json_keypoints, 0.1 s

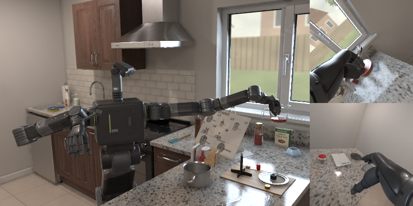R 479 -238 304, 44 16 -88, 86 -37 36, 96, tips 15 -12 123, 21 106 124, 4 106 125, -13 107 122, -28 104 102. L 299 893 327, -7 37 -93, 18 -91 -37, 0, tips 16 -45 123, 21 -62 125, 4 -55 125, -12 -58 120, -26 -64 109. Base. Camera 1687 -306 744, -93 30 -19, 31 95 -3
{"right": {"points": [426.1, -257.5, 410.2, 429.0, -216.7, 283.3, 528.5, -259.5, 324.9], "thumb": [15.0, -12.1, 123.1], "index": [21.1, 105.7, 124.2], "middle": [4.0, 106.4, 125.3], "ring": [-12.5, 106.8, 121.6], "little": [-28.2, 104.4, 102.2]}, "left": {"points": [307.6, 849.0, 438.4, 300.6, 883.7, 323.3, 297.0, 901.9, 330.7], "thumb": [16.5, -44.8, 122.7], "index": [20.7, -62.1, 124.7], "middle": [3.9, -55.3, 125.4], "ring": [-11.8, -57.5, 120.4], "little": [-26.4, -64.0, 109.3]}, "base": [0.0, 0.0, 0.000]}

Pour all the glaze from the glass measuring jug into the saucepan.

{"right": {"points": [426.3, -257.8, 410.0, 429.2, -216.8, 283.2, 528.7, -259.6, 324.7], "thumb": [14.9, -12.0, 123.1], "index": [21.1, 105.6, 124.3], "middle": [3.9, 106.3, 125.3], "ring": [-12.6, 106.7, 121.6], "little": [-28.2, 104.3, 102.2]}, "left": {"points": [312.6, 828.1, 437.0, 306.6, 864.4, 322.4, 304.2, 882.8, 330.1], "thumb": [13.7, -70.9, 108.6], "index": [20.0, -47.1, 119.3], "middle": [4.8, -46.4, 121.2], "ring": [-12.5, -57.0, 120.2], "little": [-26.1, -62.5, 109.1]}, "base": [0.0, -0.1, 0.000]}
